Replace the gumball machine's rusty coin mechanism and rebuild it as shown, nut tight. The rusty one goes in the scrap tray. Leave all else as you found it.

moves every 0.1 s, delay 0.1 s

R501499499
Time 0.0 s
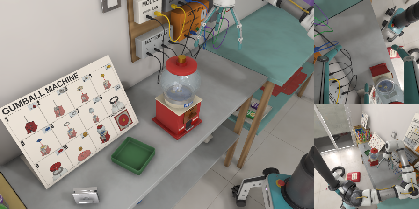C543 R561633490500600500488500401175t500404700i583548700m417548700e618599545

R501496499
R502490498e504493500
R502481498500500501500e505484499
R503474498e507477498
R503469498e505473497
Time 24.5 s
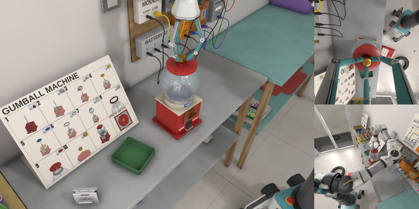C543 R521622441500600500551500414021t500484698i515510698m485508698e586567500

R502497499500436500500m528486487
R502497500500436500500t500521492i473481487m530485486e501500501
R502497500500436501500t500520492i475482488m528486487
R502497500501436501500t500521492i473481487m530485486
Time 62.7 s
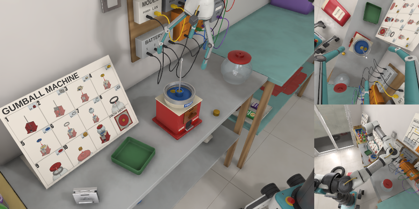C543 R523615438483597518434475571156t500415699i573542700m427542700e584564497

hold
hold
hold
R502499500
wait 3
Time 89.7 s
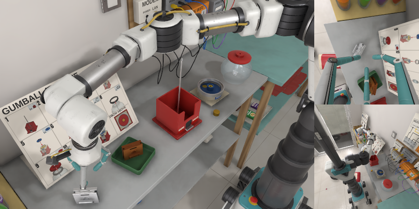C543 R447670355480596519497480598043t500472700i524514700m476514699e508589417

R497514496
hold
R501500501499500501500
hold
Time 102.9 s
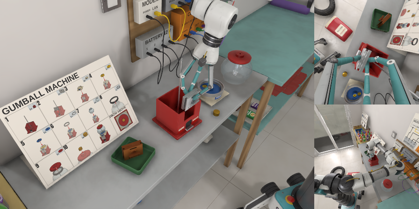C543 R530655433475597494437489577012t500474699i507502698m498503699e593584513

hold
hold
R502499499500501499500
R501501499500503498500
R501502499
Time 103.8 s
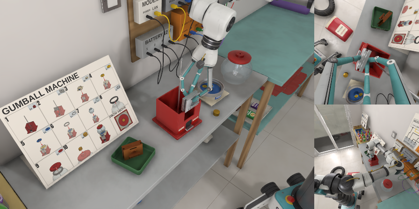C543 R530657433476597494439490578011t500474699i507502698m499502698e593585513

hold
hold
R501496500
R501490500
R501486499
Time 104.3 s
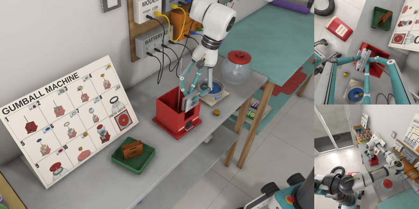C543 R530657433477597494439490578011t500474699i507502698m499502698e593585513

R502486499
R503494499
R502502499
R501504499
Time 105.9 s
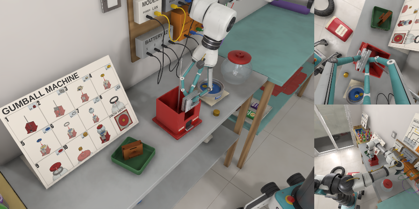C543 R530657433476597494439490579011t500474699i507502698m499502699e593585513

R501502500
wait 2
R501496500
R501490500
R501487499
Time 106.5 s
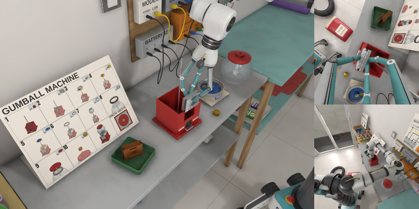C543 R530657433477597494439490579011t500474699i507502698m498502699e593585513

R502486499e501494501
R503494499
R502502499
hold
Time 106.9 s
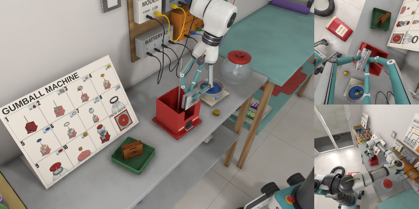C543 R530654433477597495439490579011t500474699i507502698m498502699e593584513

R501501499
hold
hold
R502500499
R501501499
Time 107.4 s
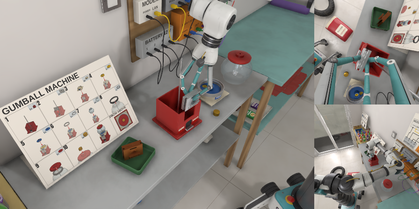C543 R530656433477597495439490579011t500474699i507502698m498502699e593584513

R501503499
R501503499
R502503499
R502502499
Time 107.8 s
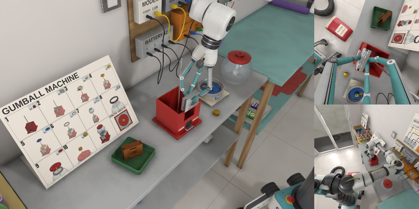C543 R530657433477597495439490579011t500474699i507502698m498502699e593584512

R502501499
hold
hold
R501493499
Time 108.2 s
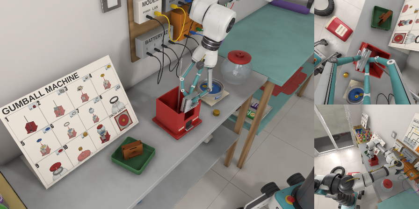C543 R530658433476597494439490579011t500474699i507502698m498502699e593585513

R501488499
R501485499
R502487499
R502494499
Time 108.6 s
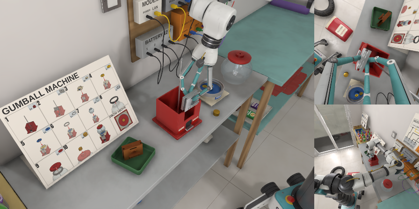C543 R530655433477597495439490579011t500474699i507502698m498502699e593584513

R501501499
R501504499
hold
hold
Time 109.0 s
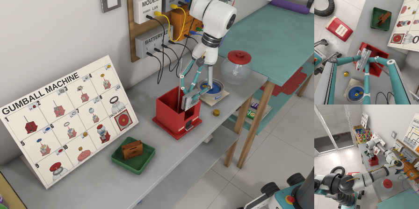C543 R530656433477597495439490579011t500474699i507502698m498502699e592584512

hold
R502499500501501499500
R502501500
R502502500501500499500
R502503499
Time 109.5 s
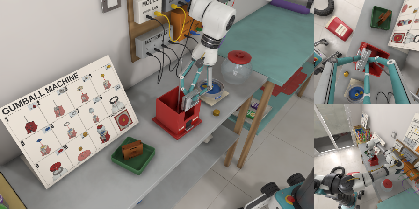C543 R530656433478597496440490579011t500474699i507502698m498502699e592584512

R502503499
R502503499
hold
hold
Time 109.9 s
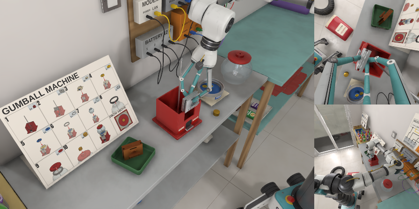C543 R530658433478597496439490579011t500474699i507502698m498502699e592585512

hold
R501506500
R501514500
R501521501
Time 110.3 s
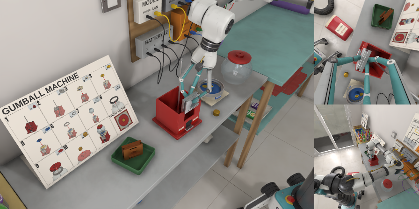C543 R530660433478597496439490579011t500474699i507502698m498502699e592585512

R501522500
R502522500
R502519500
R502515500
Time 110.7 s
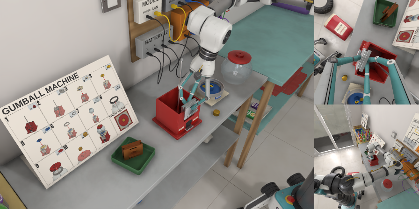C543 R530669433478597496439490579011t500474699i507502698m498502699e592588512

R502511500
R502506500
hold
hold
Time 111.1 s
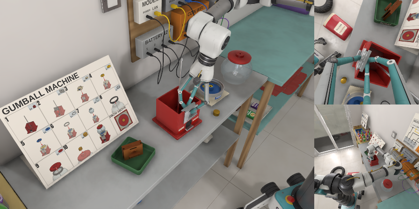C543 R530673433478597496439490579011t500474699i507502698m499502699e592589511

R502500499t499520494i490489494m510488493
Rt500507498i497496498m503495498
Rt500499500i501500500m499500500
Rt500498500i501500500
Rt500498500i501500500m498500500
Rt500498500i501500500m497500500
Rt500495500i506503500m493502500
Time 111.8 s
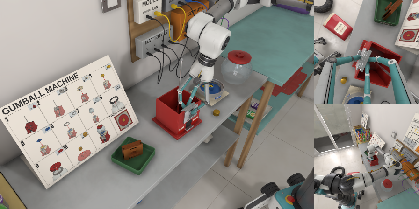C543 R530673433478597496439490579017t500471699i509504698m497505699e592590511

Rt500494500i514508500m485506500
Rt500497501i513508501m479509500
Rt500500501i507505501m486506500
Rt500503500m495503500
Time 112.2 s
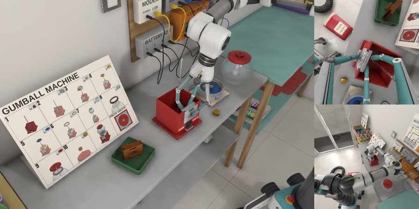C543 R530673433478597496439490579043t500466699i522512699m479512699e592590511

Rt500504500m501500500
Rt500504500i499500500
Rt500504500
Rt500504500
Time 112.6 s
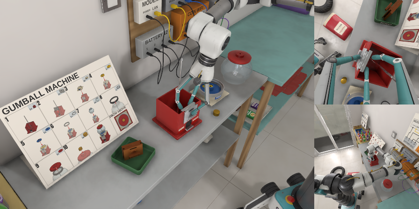C543 R530673433478597496439490579041t500471700i522512699m477513699e592590511

hold
Rt500502500
R501499500t500502500
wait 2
R501487500e501493501
R502474498t500499499i503502500m498501500
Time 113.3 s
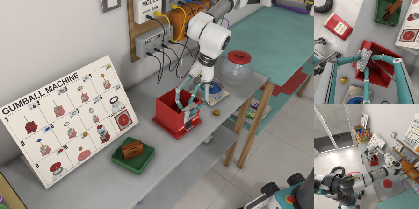C543 R530673433478597496439490579039t500474700i522512699m477513699e592590511

R509465490t500492499i508505500m493504500
R519466482t500485499i512507500m488507500
R530474476501500500500t500483500i514508500m486508500
R538483479502500500500t500499500i501501500m498501500
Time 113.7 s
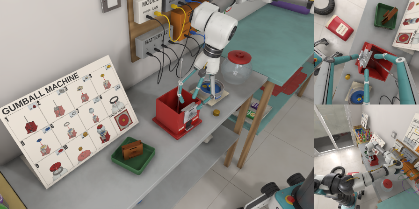C543 R533662429477597496439490579062t500461699i532518699m468518699e591586511

R541494500504499499500t500500501i502501500m498501500
R540502523505499498500t500495500i505503500m495503500
R537507541506499498500t500487500i512507500m488507500
R535509547506499498500t500484500i514508500m486508500
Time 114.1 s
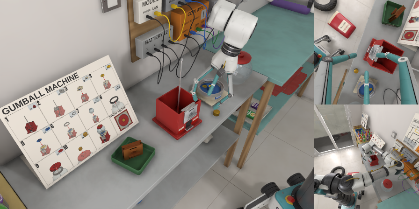C543 R547660432478598500439486578076t500455699i538522700m462522699e593585513

R531509549507499498500t500484500i515509500m485509500
R528510550507499498500t500483500i515509500m485509500
R522510552507499498500t500484500i515509500m485509500
R517510554507499498500t500484500i514508500m486508500
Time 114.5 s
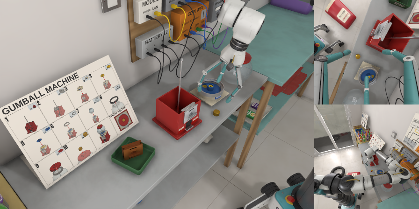C543 R558664451480598508437481576121t500433699i558533700m442534700e606585525

R512511555506499498500t500486500i513507500m487507500
R510513555506498498500t500491500
R509515552506498498500
R508517547506499498500
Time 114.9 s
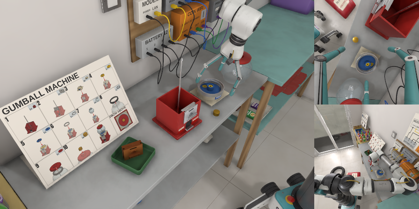C543 R562669471482597514435477573155t500416699i573542700m427542700e621585534

R505520532
R503522516
R502516505501500500500
hold
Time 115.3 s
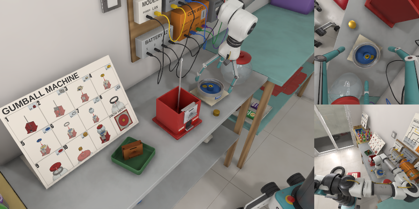C543 R564677483484597518435475572156t500416700i573542700m427542700e629585537

hold
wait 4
R500498498
hold
hold
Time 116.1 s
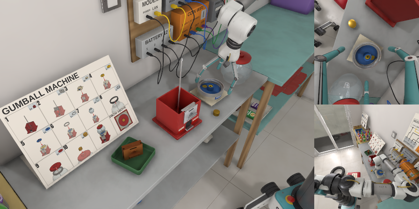C543 R564678483483597519434475571156t500416700i573542700m427542700e628585537

hold
hold
R501509500
R501519501500499501500t500503500i498499500m502499500
R501525501t500505500i497498500m504498500
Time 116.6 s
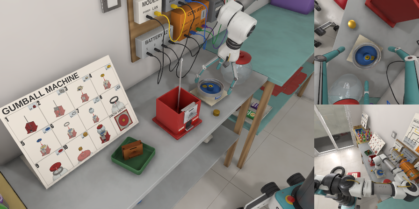C543 R563678482483597519435475571156t500416700i573542700m427542700e628585537

R501524501t500505500i497498500
R501521500t500505500i497498500m504498500
R501518499t500504500i497498500m504498500
R501511499i497498500
